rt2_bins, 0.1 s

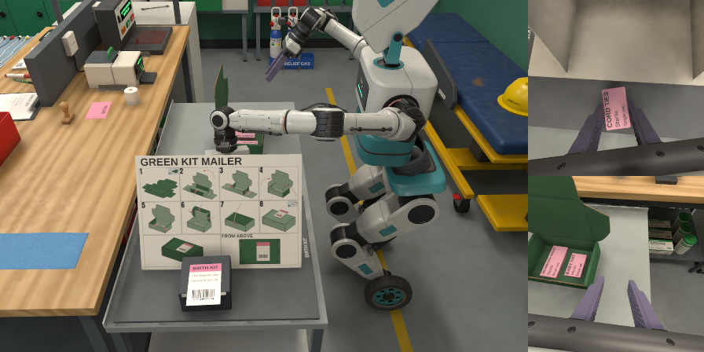R 473 -166 979, 57 9 -82, 2 -100 -9, 45. L 571 389 825, -9 33 -94, 97 26 0, 44. Base. Camera 442 1328 1691, 3 -78 -63, -100 -3 0

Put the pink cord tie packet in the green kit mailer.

0 128 128 128 128 128 128 166 127 124 134 127 128 122 173 128 128 128
